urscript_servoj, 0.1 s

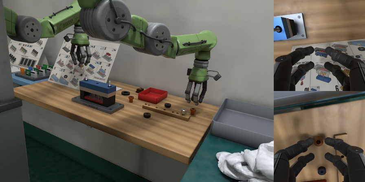R joints 19 17 45 32 142 116 -49, 576 -365 72, -1 1 -100, -99 14 1, 22, tips 19 -19 147, 18 19 147, -18 19 147, -18 -19 146. L joints 2 -26 82 57 60 -148 -40, 465 213 165, 0 0 -100, 13 99 0, 22, tips 18 19 147, 18 -19 147, -18 -18 147, -18 19 147. Torso joints 761. Base. Camera -312 -575 388, 82 47 -32, 51 -86 7
servoj([0.3274, 0.3044, 0.7801, 0.5573, 2.4729, 2.0191, -0.8637]) # right
rq_move(211) # right
set_thumb([0.019, -0.019, 0.147]) # right
set_index([0.018, 0.019, 0.147]) # right
set_middle([-0.018, 0.019, 0.147]) # right
set_ring([-0.018, -0.019, 0.146]) # right
servoj([0.0402, -0.4477, 1.4297, 0.9873, 1.0473, -2.5830, -0.6966]) # left
rq_move(210) # left
set_thumb([0.018, 0.019, 0.147]) # left
set_index([0.018, -0.019, 0.147]) # left
set_middle([-0.018, -0.018, 0.147]) # left
set_ring([-0.018, 0.019, 0.147]) # left
set_torso([0.761])
set_base([0.000, 0.000, 0.0000])

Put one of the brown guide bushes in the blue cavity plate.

servoj([0.3304, 0.3066, 0.7633, 0.5625, 2.4863, 1.9944, -0.8535]) # right
set_thumb([0.019, -0.020, 0.147]) # right
set_middle([-0.018, 0.020, 0.147]) # right
set_ring([-0.018, -0.019, 0.147]) # right
servoj([0.0403, -0.4488, 1.4307, 0.9874, 1.0477, -2.5838, -0.6961]) # left
rq_move(209) # left
set_index([0.018, -0.020, 0.147]) # left
set_middle([-0.018, -0.019, 0.147]) # left
set_base([0.000, 0.000, 0.0001])
